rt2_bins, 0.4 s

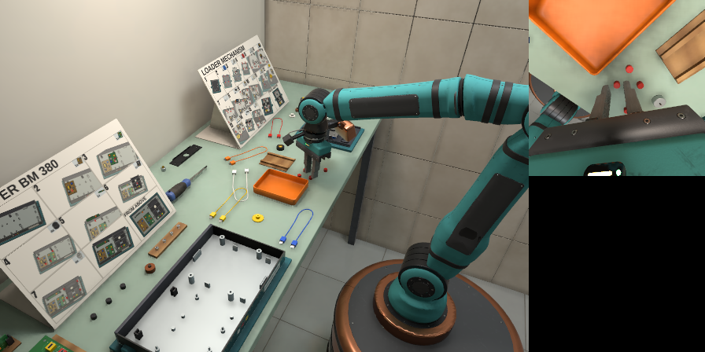R 428 163 879, 0 0 -100, 100 -6 0, 24. Base. Camera -303 898 1613, 64 -49 -59, -60 -80 0

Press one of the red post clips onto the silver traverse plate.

0 127 128 122 128 128 128 199 128 128 128
